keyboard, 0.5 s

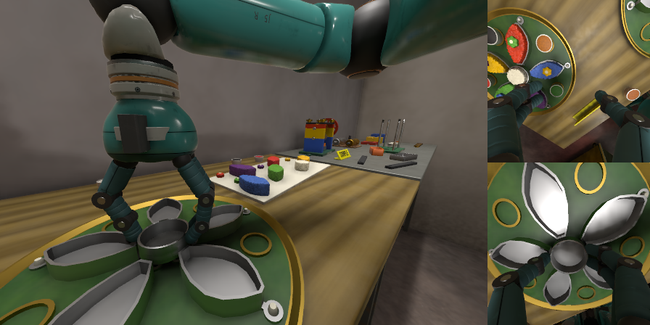R -98 125 177, 0 100 0, 99 0 13, 52, tips 0 -36 145, 12 32 147, -12 34 146. L -405 14 14, -1 100 0, 98 1 -18, 80, tips 0 49 146, 12 -48 147, -12 -48 147. Base. Camera 167, 0 23 97, 100 0 0

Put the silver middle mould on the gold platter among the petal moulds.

R> d1 r9 w1 z12 thumb 0 -8 0 index 0 10 0 middle 0 8 0
